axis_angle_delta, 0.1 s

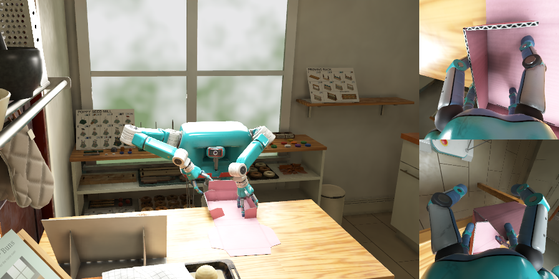R 355 -116 82, -11 60 -79, 58 68 44, 96, tips 0 -55 123, 54 0 123, 0 55 124, -54 0 124. L 550 92 32, 1 34 -94, 69 -68 -25, 87, tips 0 72 124, 29 0 126, 0 -29 126, -73 0 123. Base. Camera 2333 -435 891, -95 17 -27, 17 99 2

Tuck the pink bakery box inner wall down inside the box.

right position: 1.4 1.0 -0.5; rotation: 0.70 0.24 0.68 7.7; gripper: 9.7; thumb: 0.0 0.0 0.0; index: 0.0 0.0 0.0; middle: 0.0 0.0 -0.1; ring: 0.0 0.0 0.0
left position: -0.2 -0.1 -1.4; rotation: 0.99 -0.14 0.06 2.1; gripper: 8.8; thumb: 0.0 0.2 -0.1; index: -0.2 0.0 0.0; middle: 0.0 0.2 0.0; ring: 0.0 0.0 -0.1
base: 0.0 0.0 0.0
